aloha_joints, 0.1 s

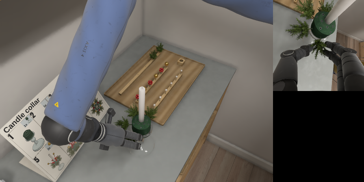R joints 101 4 -142 99 -73 17 -16, 630 -190 155, -24 -55 -80, -94 -9 34, 31, tips 0 -27 177, 15 28 177, -15 25 178. Torso joints 919. Base. Camera 370 175 898, 36 -58 -73, -85 -53 0
[1.756, 0.075, -2.480, 1.723, -1.270, 0.305, -0.285, 0.21, 0.000, -0.027, 0.177, 0.015, 0.028, 0.177, -0.015, 0.025, 0.178, 0.919, 0.000, 0.000, 0.000]

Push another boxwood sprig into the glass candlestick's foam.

[1.757, 0.075, -2.480, 1.724, -1.271, 0.306, -0.285, 0.22, 0.000, -0.029, 0.177, 0.015, 0.029, 0.177, -0.015, 0.027, 0.178, 0.919, 0.000, 0.000, 0.000]
